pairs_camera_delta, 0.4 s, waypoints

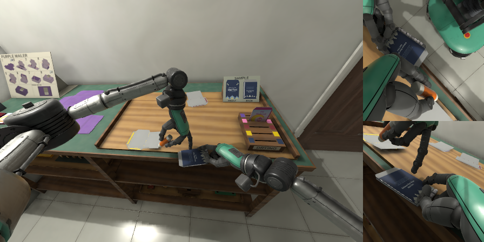R 106 158 487, -40 59 70, -38 -80 46, 0, tips 33 78 94, 29 111 121, 6 40 64, -10 38 59, -22 38 54. L -56 72 469, -60 61 51, -76 -64 -13, 12, tips 16 -32 124, 21 -59 127, 4 -58 126, -21 -140 102, -20 -37 55. Base. Head 18 29. Camera 1204, -7 -74 -67

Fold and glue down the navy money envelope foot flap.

R: position x=-1 y=-5 z=-7 rotation rx=-0.4 ry=+0.1 rz=-0.4 thumb thumb_x=+0 thumb_y=+0 thumb_z=+0 index index_x=-1 index_y=-4 index_z=+1 middle middle_x=+0 middle_y=+0 middle_z=+0 ring ring_x=+1 ring_y=-1 ring_z=+0 little little_x=+0 little_y=+0 little_z=+0 | L: position x=+1 y=+13 z=+12 rotation rx=+0.1 ry=-0.3 rz=-0.2 grip=-12 thumb thumb_x=+1 thumb_y=-11 thumb_z=-3 index index_x=-1 index_y=+8 index_z=-3 middle middle_x=+0 middle_y=+5 middle_z=-2 ring ring_x=+0 ring_y=+0 ring_z=+0 little little_x=+0 little_y=+1 little_z=+1 | base forward=+0 left=+0 turn_left=+0.0 | head pan=-0.6 tilt=+0.1
